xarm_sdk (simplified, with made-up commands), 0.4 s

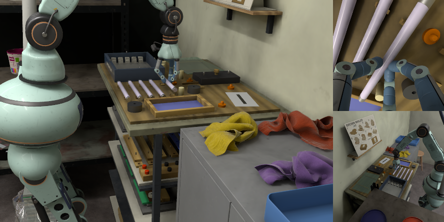R 454 14 58, 0 0 -100, 100 -1 0, 6, tips 0 -19 146, 5 5 146, -5 5 146. Base. Camera -3 -1356 495, 29 88 -37, 95 -30 3
arm.set_servo_cartesian([454.0, 14.2, 57.6, 179.9, -0.1, 89.2])
arm.set_gripper_position(36)
arm.move_thumb(0.0, -18.6, 145.9)
arm.move_index(5.2, 5.1, 145.7)
arm.move_middle(-4.9, 5.1, 145.9)
base.move(0.0, 0.0, 0.0)

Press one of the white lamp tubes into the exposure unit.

arm.set_servo_cartesian([451.7, 78.7, 99.8, 176.9, 0.0, 89.2])
arm.set_gripper_position(150)
arm.move_thumb(0.0, 7.0, 130.9)
arm.move_index(-23.7, -13.5, 118.9)
arm.move_middle(23.8, -13.4, 118.6)
base.move(0.1, 0.0, 0.0)
